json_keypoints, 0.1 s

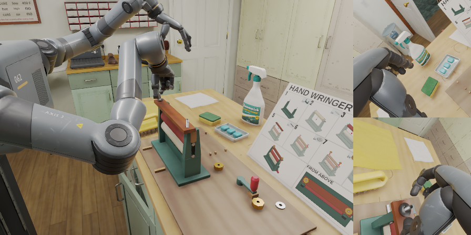R 497 135 215, -2 -2 -100, 49 87 -3, 24, tips 17 17 109, 26 72 109, 6 43 68, -13 41 61. L 569 252 367, 0 0 -100, -100 0 0, 96, tips 17 13 122, 29 -106 123, 6 -107 125, -18 -107 121. Base. Camera 409 -676 503, 16 89 -42, 98 -18 -2
{"right": {"points": [499.7, 137.7, 335.2, 486.7, 115.8, 215.9, 508.2, 154.4, 214.6], "thumb": [17.1, 17.1, 108.7], "index": [26.3, 72.4, 109.1], "middle": [5.6, 43.3, 68.3], "ring": [-13.3, 40.6, 60.7]}, "left": {"points": [568.8, 252.5, 487.0, 510.8, 252.5, 367.0, 626.8, 252.5, 367.0], "thumb": [16.9, 12.7, 121.9], "index": [29.1, -106.0, 123.5], "middle": [5.6, -106.9, 124.6], "ring": [-18.0, -107.0, 121.0]}, "base": [0.0, 0.0, 0.000]}

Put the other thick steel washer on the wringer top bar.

{"right": {"points": [513.4, 116.1, 359.0, 499.2, 92.6, 239.6, 524.2, 134.5, 238.4], "thumb": [17.1, 15.2, 108.4], "index": [26.5, 76.6, 109.1], "middle": [5.6, 43.8, 73.7], "ring": [-13.3, 40.8, 65.7]}, "left": {"points": [568.6, 252.4, 487.1, 510.7, 252.4, 367.1, 626.7, 252.3, 367.1]}, "base": [-0.1, 0.0, 0.000]}
